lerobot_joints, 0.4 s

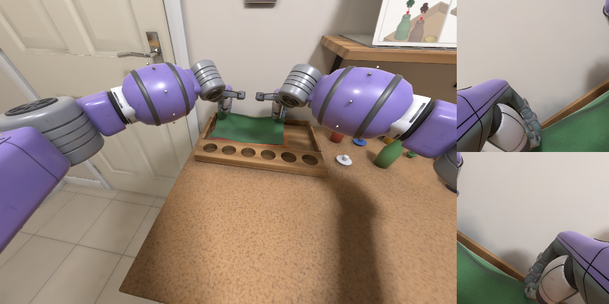R joints 124 26 -87 78 -139 63 -114, 745 -83 72, 27 -1 -96, 96 -3 27, 0, tips 15 44 123, 21 55 126, 4 54 124, -12 51 122. L joints 120 27 -81 77 41 -59 56, 752 94 73, 28 -1 -96, -96 4 -28, 0, tips 15 -44 122, 21 -57 124, 4 -56 124, -12 -53 122. Torso joints 253. Base. Head 8 42. Camera 214 12 361, 74 10 -67, 14 -99 0
{"right_j1.pos": 124.1, "right_j2.pos": 25.6, "right_j3.pos": -87.2, "right_j4.pos": 77.7, "right_j5.pos": -139.3, "right_j6.pos": 62.7, "right_j7.pos": -114.5, "right_grip.pos": 0, "right_thumb_x.pos": 15.0, "right_thumb_y.pos": 44.1, "right_thumb_z.pos": 122.8, "right_index_x.pos": 20.6, "right_index_y.pos": 55.3, "right_index_z.pos": 125.5, "right_middle_x.pos": 4.2, "right_middle_y.pos": 54.4, "right_middle_z.pos": 123.9, "right_ring_x.pos": -12.5, "right_ring_y.pos": 50.6, "right_ring_z.pos": 121.6, "left_j1.pos": 120.3, "left_j2.pos": 27.5, "left_j3.pos": -80.8, "left_j4.pos": 76.5, "left_j5.pos": 41.1, "left_j6.pos": -59.4, "left_j7.pos": 56.2, "left_grip.pos": 0, "left_thumb_x.pos": 15.2, "left_thumb_y.pos": -44.3, "left_thumb_z.pos": 121.7, "left_index_x.pos": 21.2, "left_index_y.pos": -56.9, "left_index_z.pos": 124.3, "left_middle_x.pos": 4.1, "left_middle_y.pos": -55.7, "left_middle_z.pos": 123.6, "left_ring_x.pos": -12.4, "left_ring_y.pos": -53.2, "left_ring_z.pos": 121.6, "t1.pos": 252.5, "forward.pos": 0.0, "left.pos": 0.0, "turn_left.pos": 0.0, "pan.pos": 8.0, "tilt.pos": 42.0}

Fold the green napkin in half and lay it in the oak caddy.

{"right_j1.pos": 122.0, "right_j2.pos": 25.3, "right_j3.pos": -88.2, "right_j4.pos": 76.9, "right_j5.pos": -144.6, "right_j6.pos": 59.7, "right_j7.pos": -111.5, "right_grip.pos": 0, "right_thumb_x.pos": 16.3, "right_thumb_y.pos": 53.6, "right_thumb_z.pos": 119.1, "right_index_x.pos": 20.1, "right_index_y.pos": 46.0, "right_index_z.pos": 122.1, "right_middle_x.pos": 4.3, "right_middle_y.pos": 52.8, "right_middle_z.pos": 123.0, "right_ring_x.pos": -12.5, "right_ring_y.pos": 50.5, "right_ring_z.pos": 121.6, "left_j1.pos": 118.0, "left_j2.pos": 26.8, "left_j3.pos": -81.3, "left_j4.pos": 75.1, "left_j5.pos": 35.9, "left_j6.pos": -56.3, "left_j7.pos": 58.8, "left_grip.pos": 0, "left_thumb_x.pos": 16.2, "left_thumb_y.pos": -49.6, "left_thumb_z.pos": 119.7, "left_index_x.pos": 20.8, "left_index_y.pos": -51.2, "left_index_z.pos": 122.2, "left_middle_x.pos": 4.1, "left_middle_y.pos": -55.3, "left_middle_z.pos": 123.5, "left_ring_x.pos": -12.4, "left_ring_y.pos": -53.1, "left_ring_z.pos": 121.6, "t1.pos": 252.6, "forward.pos": -0.3, "left.pos": 0.0, "turn_left.pos": 0.0, "pan.pos": 8.0, "tilt.pos": 42.1}
